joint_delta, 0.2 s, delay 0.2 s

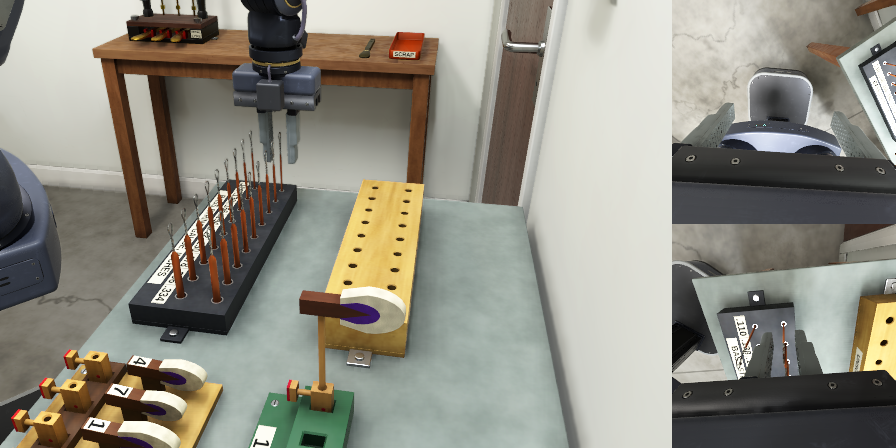R joints 20 24 16 101 -31 59 151, 450 -295 88, 0 0 -100, 65 -76 0, 24. L joints -42 24 2 83 -15 88 46, 378 -5 286, 0 0 -100, 0 -100 0, 110. Torso joints 468. Camera 23 -953 417, 54 68 -50, 78 -63 0

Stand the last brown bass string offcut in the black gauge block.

R474437513435546624467540
